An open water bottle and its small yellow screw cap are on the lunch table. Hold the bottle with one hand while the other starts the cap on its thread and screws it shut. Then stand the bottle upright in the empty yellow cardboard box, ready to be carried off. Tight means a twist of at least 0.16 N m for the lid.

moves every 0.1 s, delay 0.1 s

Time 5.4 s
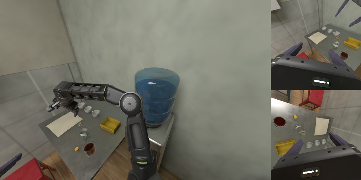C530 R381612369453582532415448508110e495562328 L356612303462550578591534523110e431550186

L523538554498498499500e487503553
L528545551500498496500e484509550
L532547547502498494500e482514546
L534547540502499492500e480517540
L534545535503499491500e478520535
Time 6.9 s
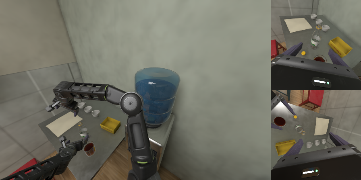C530 R381612369453582532415448508110e495562328 L394665352471557577594500535110e409570236

L500499499500501500500
hold
L499500502501500500492
L497504509502500500500
L494508517503500501500
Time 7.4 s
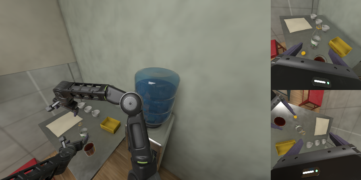C530 R381612369453582532415448508110e495562328 L393665353472557577594500535110e409570236

L491512523505500502500
L489513527507500502500
L489513529507501503497
L488514528506501503500
L489515528505500501500
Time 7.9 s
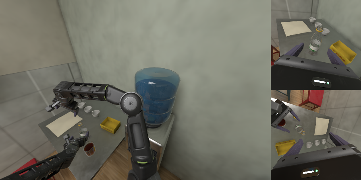C530 R381612369453582532415448508110e496562328 L388672366470549582594500534099e403584245

L489515528
L490514527
L490513524
L492511520
L494509516500500501492
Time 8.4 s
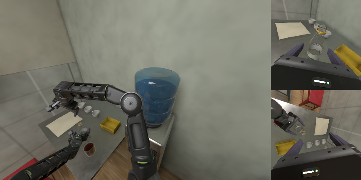C530 R381612369453582532415448508110e496562328 L382681383470546584594499534099e404602257

L495506512
L497503507
L499501502
L500499500501500500493
hold
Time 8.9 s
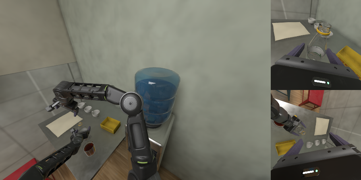C530 R381612369453582532415448508110e496562328 L380684388469546583594500534091e406607260

L500499498500500500492
Le502499502
L500499499500500500492
hold
L501499499500500500492
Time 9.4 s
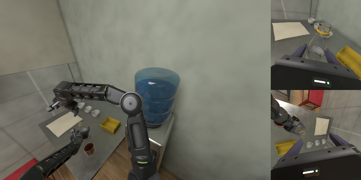C530 R381612369453582532415448508110e496562328 L380684388470546584594500534072e406607260

hold
L500498499500500500492
hold
L500498498501500500492
hold
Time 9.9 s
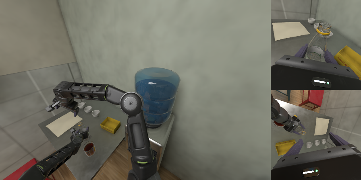C530 R381612369453582532415448508110e496562328 L380684388470546583594500534063e406607260

L500499499
hold
hold
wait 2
L500498498
hold
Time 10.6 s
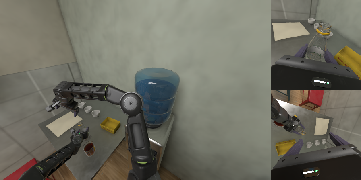C530 R381612369453582532415448508110e496562328 L380684388470545584594500534063e406607260

L500498498
hold
hold
L503489498
L507480498500502500500
L520476497500506500500
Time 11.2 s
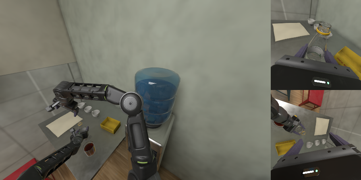C530 R381612369453582532415448508110e496562328 L381680387471545584594500533063e406603258

R500500498501499500460 L533478496500511500500
R497508495505493497460 L544485495500515500500
R493518492509485494460 L551494494500516500500
R489528490514476491500 L553499494500517500500
R487535488518469488460 L552500494500517500500
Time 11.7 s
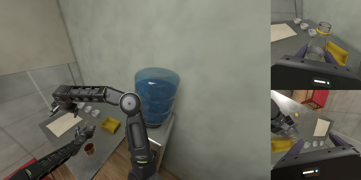C530 R378620366453582532412456482098e494564330 L405674385493546589600500508063e402598253

R486541485519464484460 L547503494500515500500e492508496
R487543484517462482466 L541508495500513499500e494513500
R489546486512461478500 L529515496501508499500e495517502
R493547488508461475500 L517519497501504500500e496519503
R497548490505460475500 L509516498e497516503
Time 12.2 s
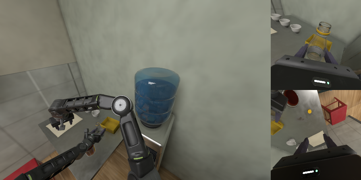C530 R371645360464591523443498418055e480577337 L424680383510545589599500489063e399604253

R500548492502460476500 L504512498
R503547494499460478500e462534499 L502506498
R504545495498461481500e463527491
R504538496497466485500e466523487
R503532497496471488500e470523485
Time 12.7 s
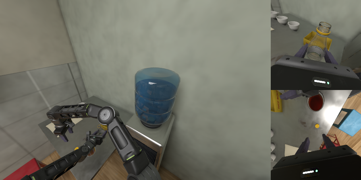C530 R372671357492600504514505401055e461594336 L425684383510545589599500488063e398608253

R502525498497479492500e477519487
R502518498498488496500e485514493
R501510499499495498500e494508495
hold
hold
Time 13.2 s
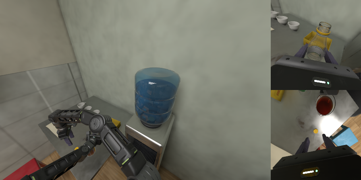C530 R373679357500600499535499406055e453599332 L425684383510545589599500488063e399608253

hold
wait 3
R500498498
R499498498
hold
hold
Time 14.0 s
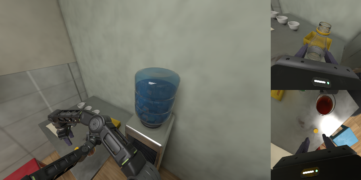C530 R373679357500600499535499406055e453600332 L425684383510545589599500488063e399608253

hold
R501507498500500500495
R501516498e498504498
R501524499501500500500e498505498
R501528499
R502532500
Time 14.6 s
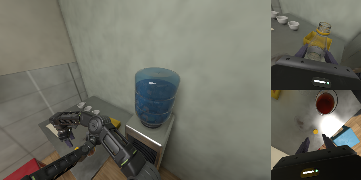C530 R373688356500600500535500406051e452602332 L425684383510545589599500488063e398608253

R502533500
R501529499
R501525498
R501521499
R501518500
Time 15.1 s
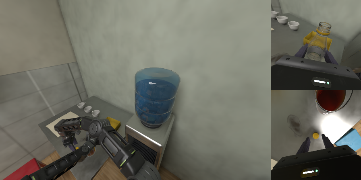C530 R373704356500600500535500406050e450610333 L425684383510545589599500488063e398608253

R501513499
R501508499501500501500
R501504499
hold
hold
